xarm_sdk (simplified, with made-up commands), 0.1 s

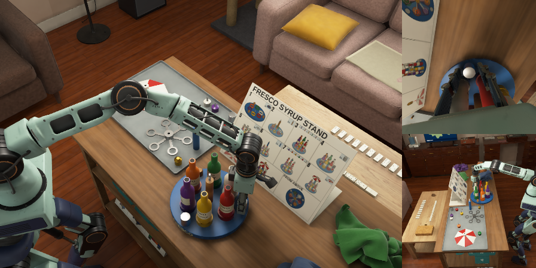R 674 -101 56, 1 -1 -100, -47 -88 1, 50. Base. Camera 376 -715 1184, 16 63 -76, 97 -26 -1
arm.set_servo_cartesian([674.1, -101.1, 56.1, 179.7, -0.7, -28.1])
arm.set_gripper_position(305)
base.move(0.0, 0.0, 0.0)

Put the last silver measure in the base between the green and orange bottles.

arm.set_servo_cartesian([674.1, -101.1, 61.7, 179.6, -0.7, -28.1])
